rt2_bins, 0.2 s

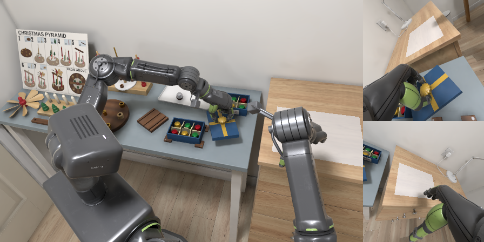R 474 -290 228, 0 0 -100, 100 0 0, 96, tips 15 -12 123, 21 106 124, 4 106 125, -13 107 122, -28 104 102. L 538 14 89, 2 -2 -100, -70 72 -3, 15, tips 15 -25 124, 16 -66 125, 7 -44 65, -10 -41 57, -21 -41 52. Base. Camera -12 -449 848, 42 55 -72, 71 -69 -11

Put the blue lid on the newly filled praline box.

0 128 128 128 128 128 128 0 128 128 128 128 128 128 128 128 128 128 128 128 128 128 128 119 139 127 128 127 157 254 128 128 128 128 128 128 128 127 127 127 127 127 128 128 128 128 128 128
